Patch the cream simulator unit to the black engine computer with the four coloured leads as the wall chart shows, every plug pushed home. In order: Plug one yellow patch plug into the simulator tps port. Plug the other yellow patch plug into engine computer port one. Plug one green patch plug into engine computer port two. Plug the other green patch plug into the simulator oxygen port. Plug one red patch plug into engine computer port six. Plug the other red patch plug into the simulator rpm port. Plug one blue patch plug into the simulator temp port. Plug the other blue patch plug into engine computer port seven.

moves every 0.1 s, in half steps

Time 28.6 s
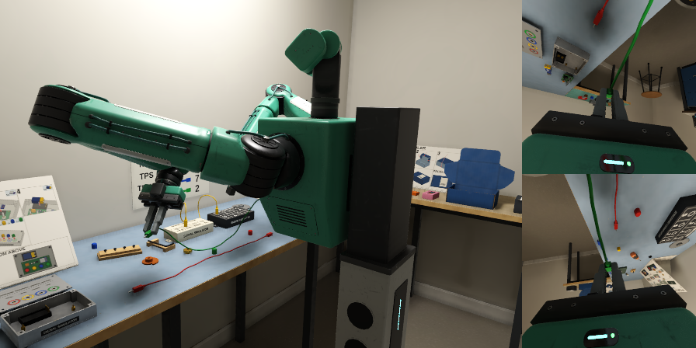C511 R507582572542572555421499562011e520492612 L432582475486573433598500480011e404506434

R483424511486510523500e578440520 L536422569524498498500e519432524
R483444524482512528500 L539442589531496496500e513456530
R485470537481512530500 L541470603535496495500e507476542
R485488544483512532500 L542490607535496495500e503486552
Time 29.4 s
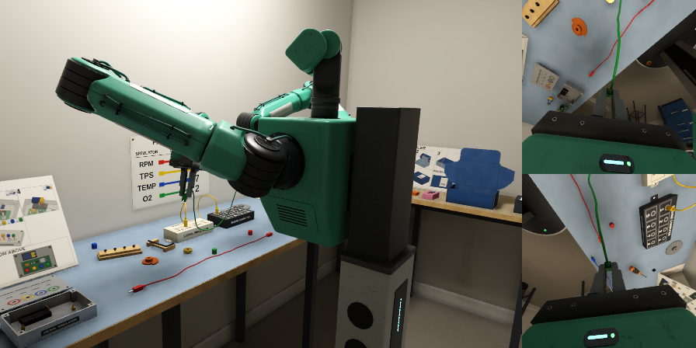C511 R500570586514595528437487576011e558491630 L448570515492596472599504486011e407495452

R486506548483514532500 L539510608537496496500e498518554
R486504546483514532500 L539508608537496496500e500514555
R488504547483512532500 L539508608537496496500e502514556
R486504546481512532500 L539508608539496496500e505516554
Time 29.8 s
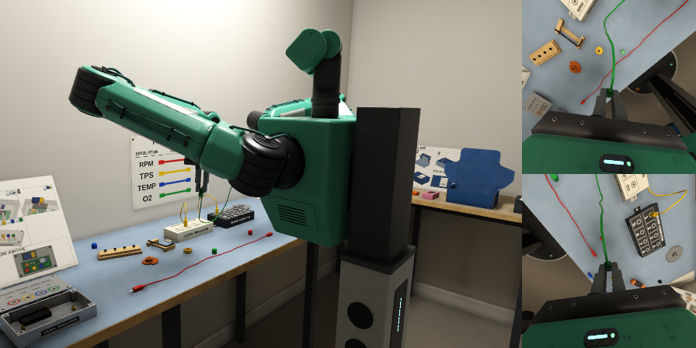C511 R497572597494599515448484584011e578501637 L456571538496600496599504490011e408497464

R486504546481514532500 L539510608539496496500e507518555
R486504546483514532500 L539510608537496496500e510518558
R485506545483512532500 L537510608537498496500e510522558
R484510547481512532500 L535514609539498496500e510528558
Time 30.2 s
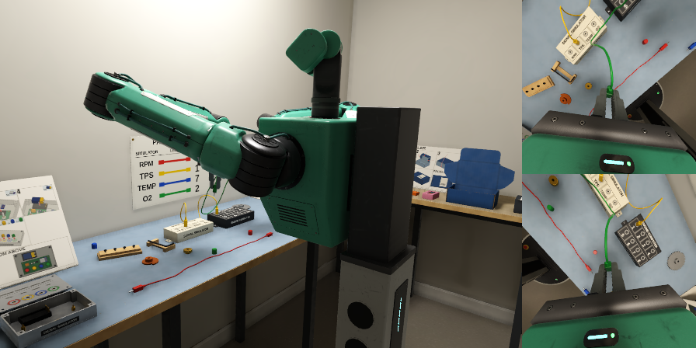C511 R494574607472596503460486591011e595511638 L464573561498597522600504493011e410500476

R482522547481512532500 L529526607539496496500e510536558
R478536547483514530500 L519542599537496496500
R468562544483514532500 L500568580537496496500
R461580540483514532500 L479584561537496496500
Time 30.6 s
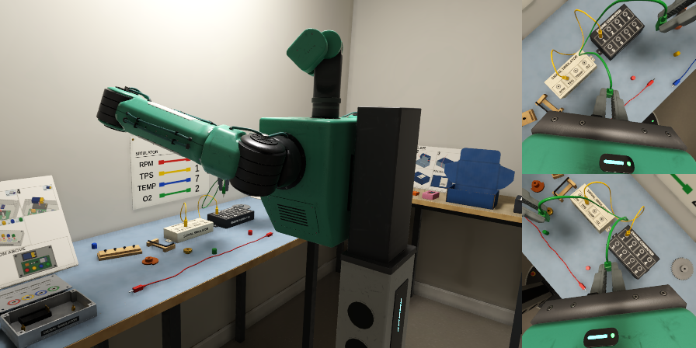C511 R489582617452587494471491595011e606522638 L469581582499588547600502497011e411509486

R450584542481514532500 L455586550537496496500
R437574548481512530500e475536511 L438572551537496498500e475598479
R428562556485510525500e452528516 L426558555530498498500e485580482
R427550560491508520500e440528515 L424544556522498499500e492560491
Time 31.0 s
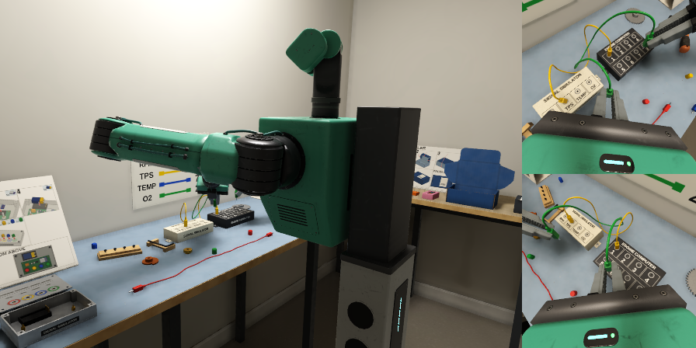C511 R476599628434574488481499598011e602531640 L457596594500575567600500499011e407527484

R436546552e436526514 L435540550513498500500e499546502
R449544538499502504500e439524511 L449540538e504532514
R468538521e451520507 L470538521502500501500
R485530507 L485532507
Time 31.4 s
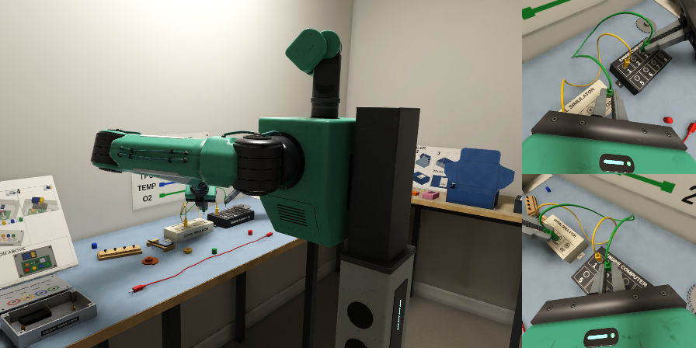C511 R466608636430571488483500599011e591535642 L447604603500571571600500500011e407534485

R496518501 L494520498
hold
hold
hold
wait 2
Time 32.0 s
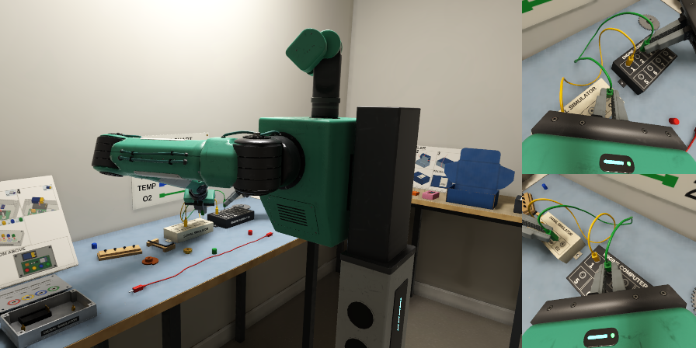C511 R465611637430571488483500599011e590536642 L446608603500571571600500500011e407536485

R498496493 L499498496
hold
L499498496
hold
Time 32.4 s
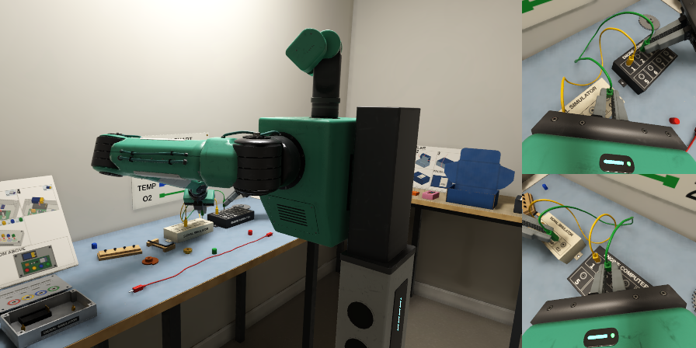C511 R465611637430571488483500599011e589536642 L445608603500571571600500500011e407536485

hold
R501504496 L501508496
R501512496 L499516496
R501512496 L499516497
R501508498 L499510497
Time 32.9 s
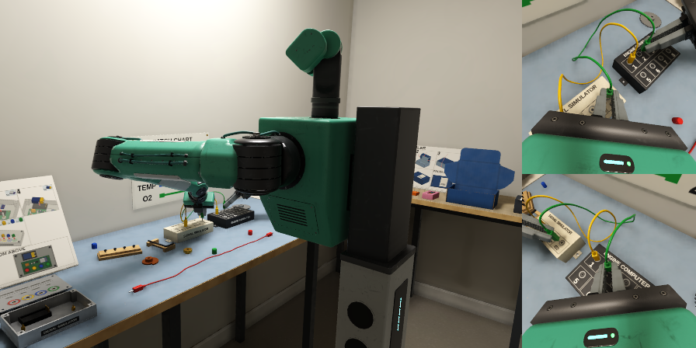C511 R465613637430571488483500599011e589537642 L445610603500571571600500500011e407538485

R501508498 L501508496
R501508498 L501508496
hold
hold
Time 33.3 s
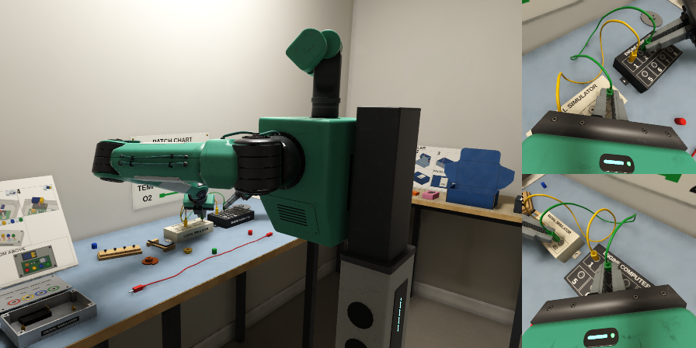C511 R465614637430570488483500599011e589538642 L445612603499570571600500500011e407540485

hold
R503498497
R503488497
R503484497 L501502496
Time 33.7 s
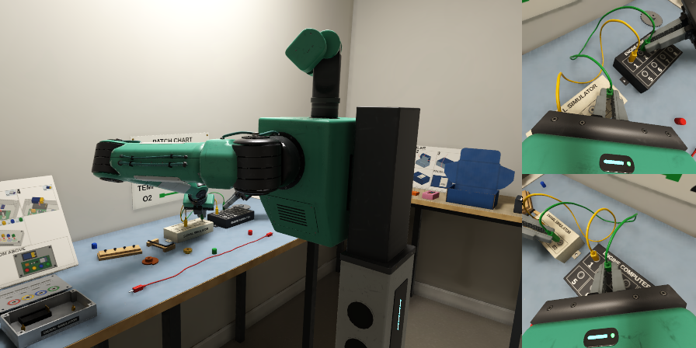C511 R465614637430570488483500599011e589538642 L445612603500570571600500500011e407540485

R503486497
hold
R499496497
hold
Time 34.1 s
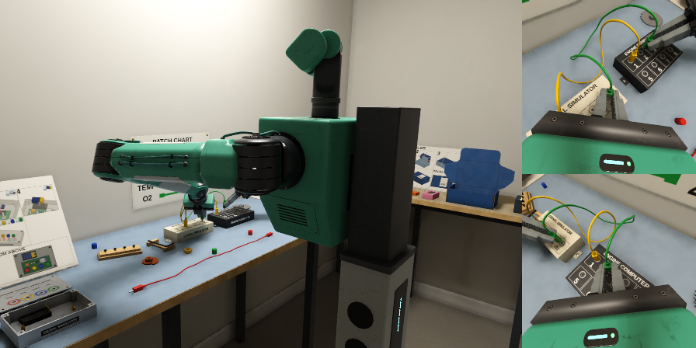C511 R465613637430571488483500599011e589537642 L445612603500570571600500500011e407540485

hold
R497498497
R495498496
R497500497
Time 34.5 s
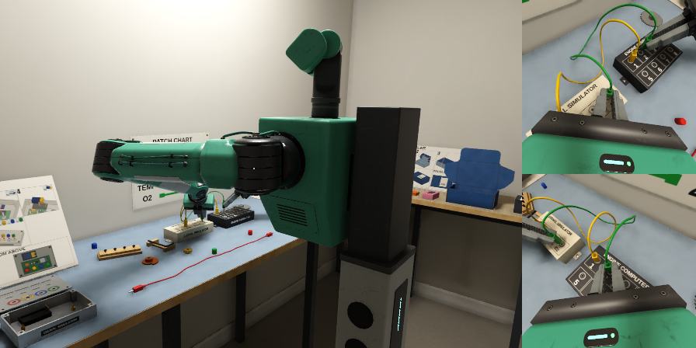C511 R464613637430571488483500599011e589537642 L445612603500570571600500500011e407540485

R499504497
R501506498
R501506496
R501506496
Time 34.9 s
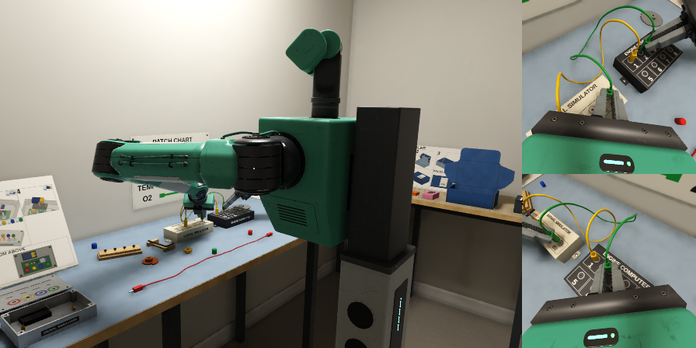C511 R464614637430571488483500599011e588538642 L445612603500570571600500500011e407540485

R499506496
R499504497
hold
hold
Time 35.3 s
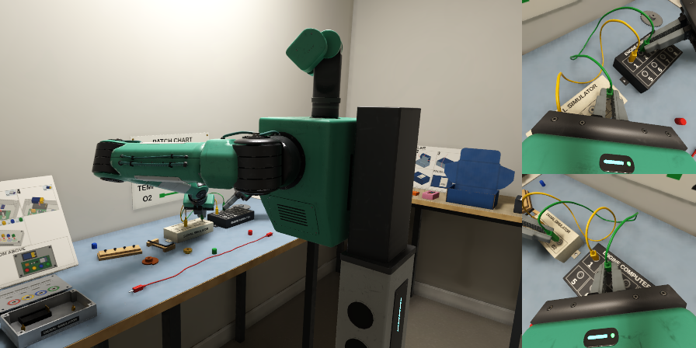C511 R464615637430571488483500599011e588539642 L445612603499570571600500500011e407540485

R501514498 L501514496498500499500
R501526496501500498500 L501526496496500499500
R503532497502500494500e480502502 L502534494494500500500
R505536498501500490500 L501536492490500499500
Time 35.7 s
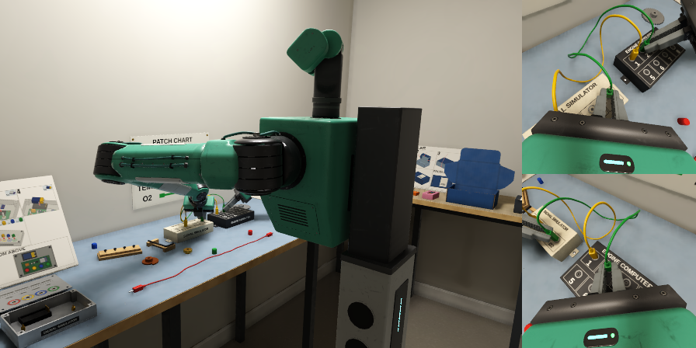C511 R464617637430570488483499599011e587539642 L445614603499571571600501500011e407542485

R505532498 L501534492
R505528498 L501528492
R503518497500500494500 L500518494494500500500
R501506498499500497500 L501506496496500499500e501488504
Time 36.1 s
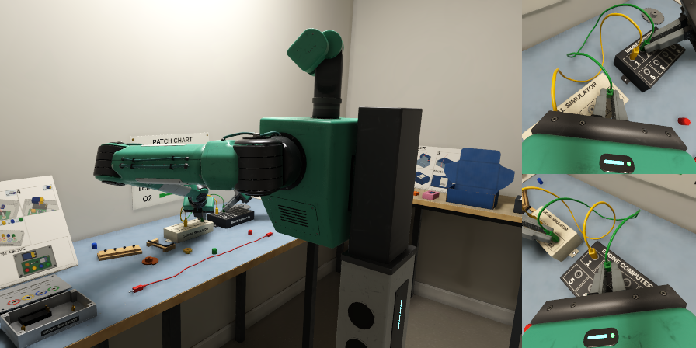C511 R464617637430570488483500599011e587539642 L445614603500570571600500500011e407542485

R501500498 L501500496498500499500e501486504
R501496498501500498500 L501496496e501494503
L501494496e501496503
R501494496
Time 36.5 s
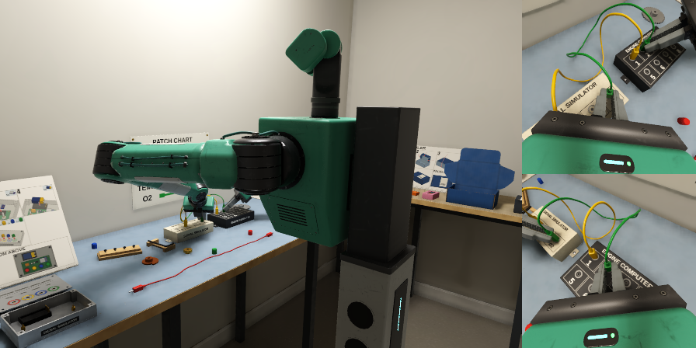C511 R464617637430571488483500599011e587539642 L445614603500571570600500500011e407541485

hold
hold
R501496496500500500510 L501496496502500501510
R501498496
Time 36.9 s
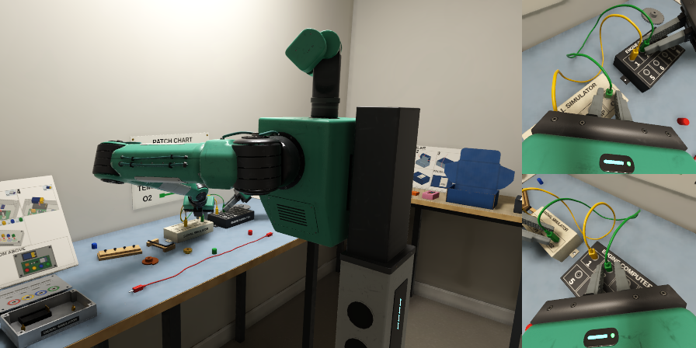C511 R464617637430571488483500599021e587538642 L445614603500571571600500500021e407541485

R501500496 L501500496500500500500
hold
R501498498 L499500496
R505494498 L501494492
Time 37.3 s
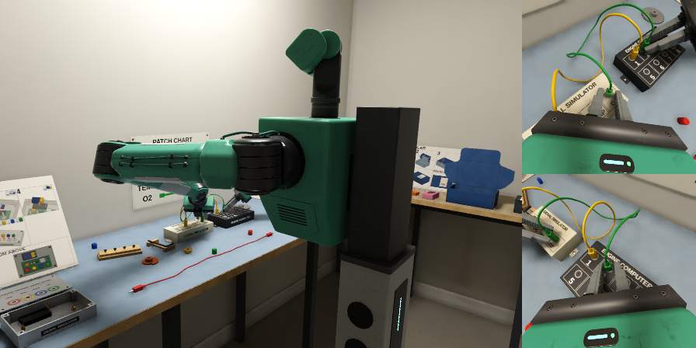C511 R465617637431571488483500599021e587539642 L445614603500571571600500500021e407541485

R513480498 L501480484
R522464499 L500466475
R533448496 L498452457
R541442491e524490498 L496444444e482454454
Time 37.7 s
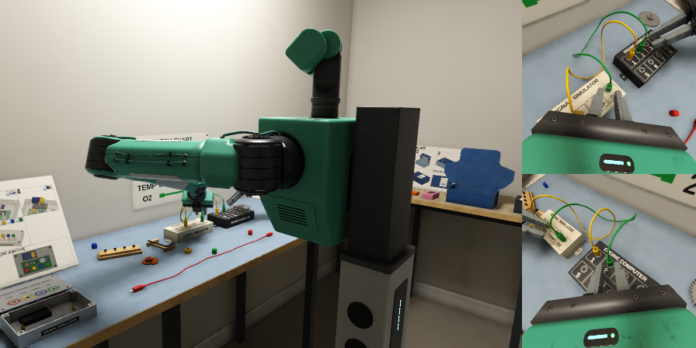C511 R470609637430571488484500599021e593536641 L445606596500571571600500500021e405537480

R541440484504496493500e541472493 L493444434493502502500e486436455
R537442477509492486505 L490450429482504502510
R531446470514490477500 L488456424473506506500
R529458463516488472500 L485466419468508508500
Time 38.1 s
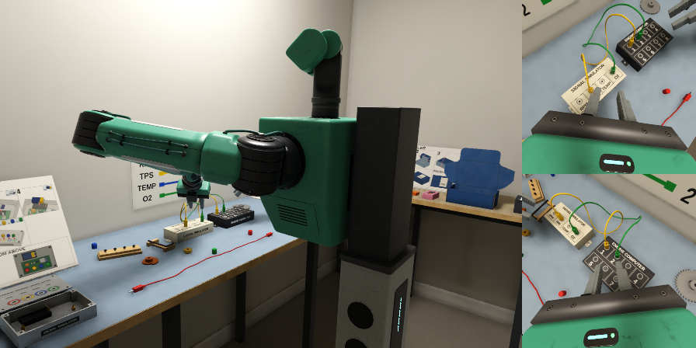C511 R477598632440579490478495597026e600530640 L443596581499580560600503497031e403522471

R528468461519488468500 L482474416466508507500
R527478458519488468500 L482484411464508507500e507440473
R527488457519488468500 L482494409463508509500e508450477
R527496457517488468500 L482500409463508509500e507460479
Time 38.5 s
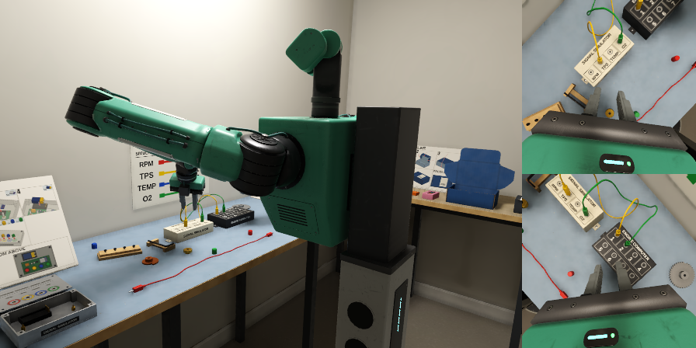C511 R482594625457590496469489594026e596523640 L439593566498591542599507491031e404508464

R529504457517486468500 L482506411463508509500
R527508458517486468500e442468502 L483508414463508509500
R527514457517488468500e437466500 L483514412463508509500
R529516459520488467500 L482516411463508509500
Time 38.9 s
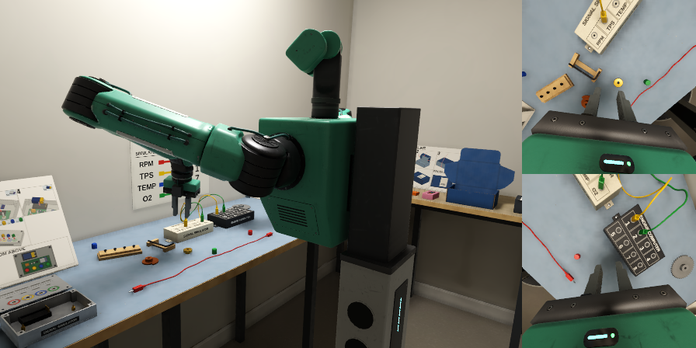C511 R489596616482598507456486589026e586517641 L435596546493599515598509482031e405503460

R529516457519488468500 L482516411463508509500
R529516459519488468500 L483516414463508509500e504486501
R529518459517488468500 L484518416463508509500e504488508
R529518459517488468500 L484516416463508509500e496508501
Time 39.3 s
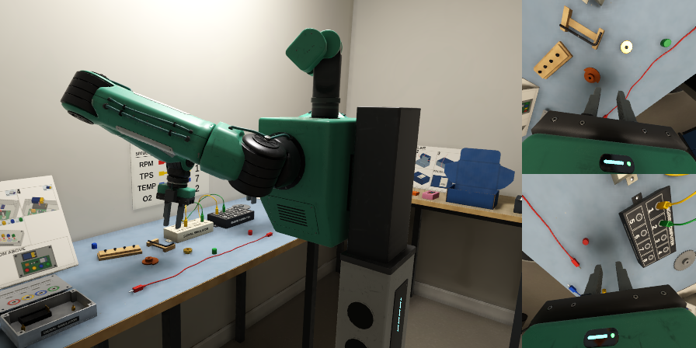C511 R495600608503598520445485582026e571511639 L432600528487599489596509474031e406500458

R529520459517488468500 L482518416464508507500e490526492
R527520458517486468500 L483520414466508507500e487536487
R527522458517486468500 L483522414465508509500e487540489
R529524459519488468500 L484522416465508509500e486546491
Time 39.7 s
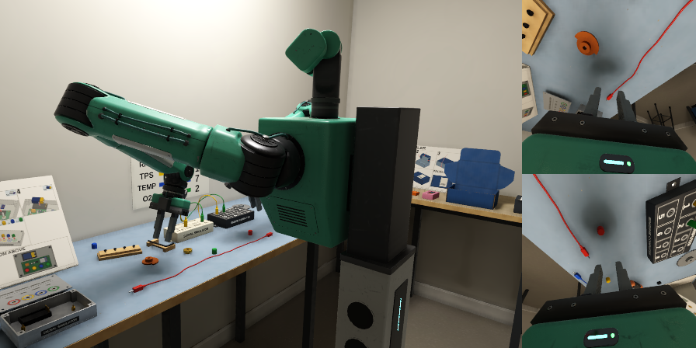C511 R501604600523591534434489574026e552509636 L428604510481592466594507466031e403507456

R528528461519488468500 L485526421463508509500e487548500
R527532463517488468500 L486530423463508509500e490540509
R526536467517488470500 L488534430465508509500e496530524
R523536470517488470500 L489536439465508509500e499526535
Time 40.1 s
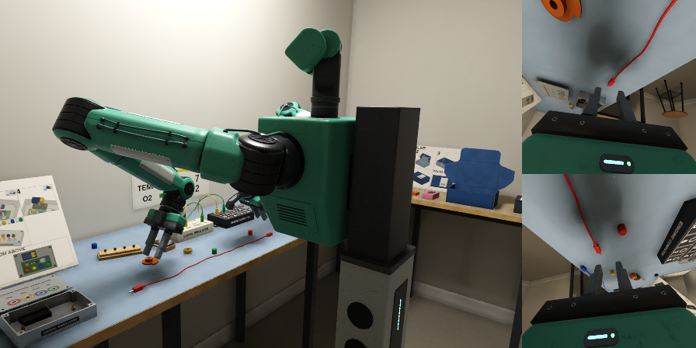C511 R506611593538579548426495567026e532513628 L425612495473579445591503459031e401515457

R519534475515490475500 L493532451472506507500e501524534
R515528482510494482500 L495526460479506506500
R513522486505496491500 L498520470
R510514491 L499512478
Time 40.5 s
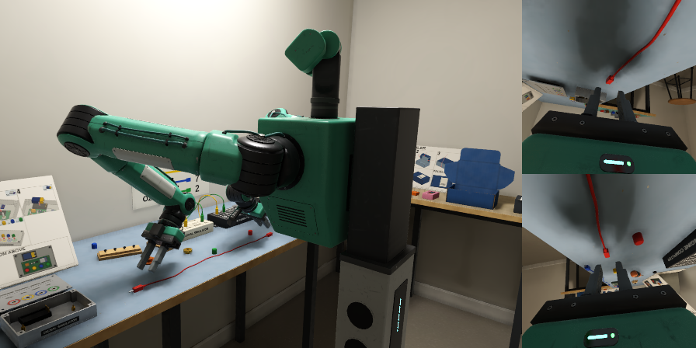C511 R508617589544571555422500563026e520519622 L423617487469571437590500456031e401519461

R506508494500500500500 L501506490
hold
L502498501
hold
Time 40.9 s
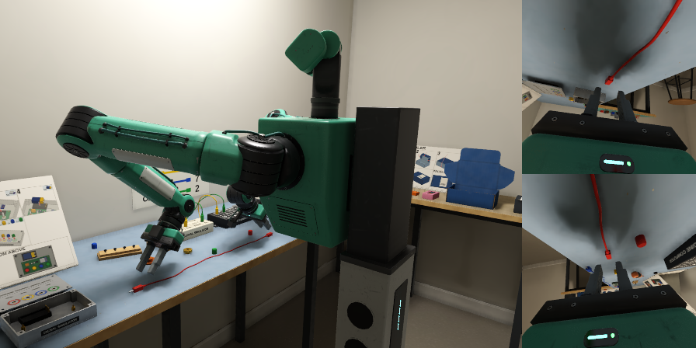C511 R509617589545571555423500563026e520520622 L423618486469571437590500456031e401520460

hold
hold
R502498501
R503500503 L504498501
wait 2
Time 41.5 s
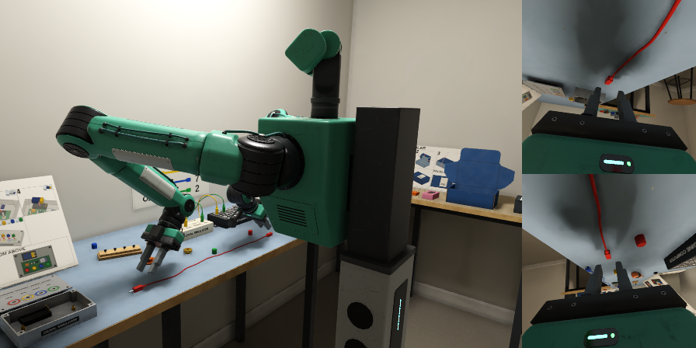C511 R509617589545571555423500563026e520520622 L423618486469571437590500456031e401520460

R503498499
hold
R507506504 L498508493
R516522516 L489524482e494520485
R522534522 L486534474500498500500e493542472
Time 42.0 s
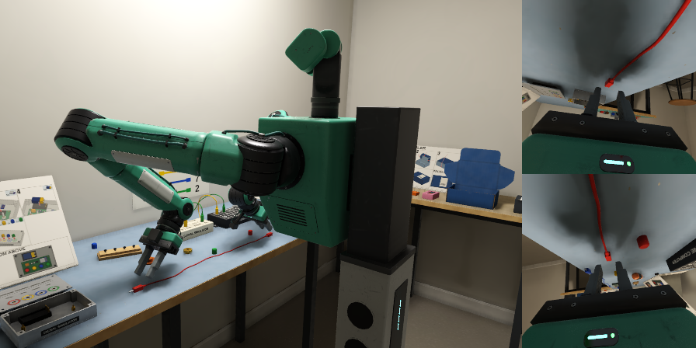C511 R511620591544571555423500563026e521521623 L422621484469571437590500456031e401521459

R520536522 L488536475e493548470
R514530513 L493530483500498500500e496536482
R508520507 L497520490
R505514504 L500512494
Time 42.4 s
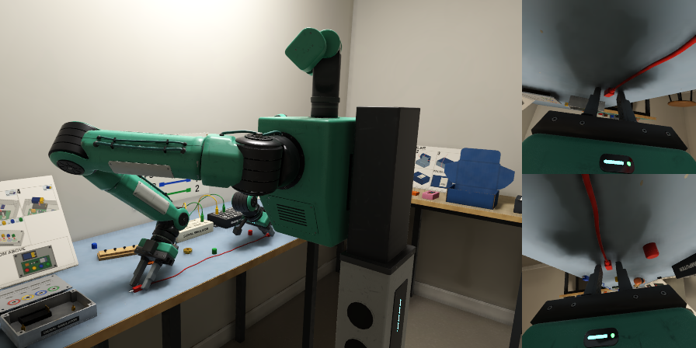C511 R513626594545571555423500563026e522525624 L420627481470571436590500457031e400528454

R504506501 L501504496
hold
R503500499500500500474 L501502498500498500469
hold
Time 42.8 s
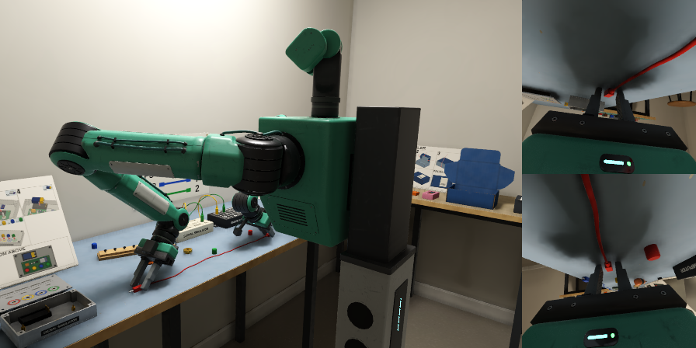C511 R513627594545571555423500563013e522526624 L420627481470571436591500458017e400529454

L501502498500500500500
hold
hold
hold
R498474499 L504476499
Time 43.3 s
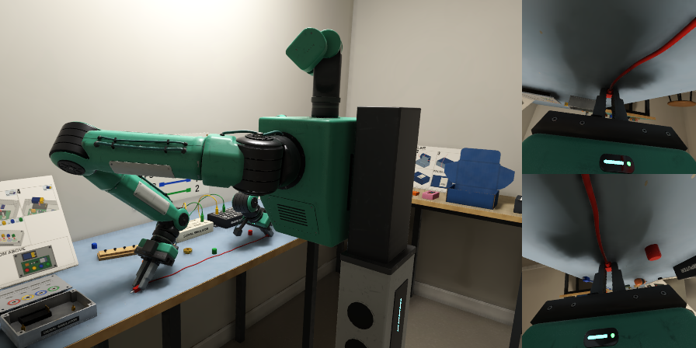C511 R513627594545571555423500563011e522526624 L420627481470571436590500457011e400529454

R497444497 L506448502
R496414492497502508500 L509416505507498498500
R498402489494504513500 L512400508514496496500e507436449
R495394490489508520500 L511390510522494497500e511432430
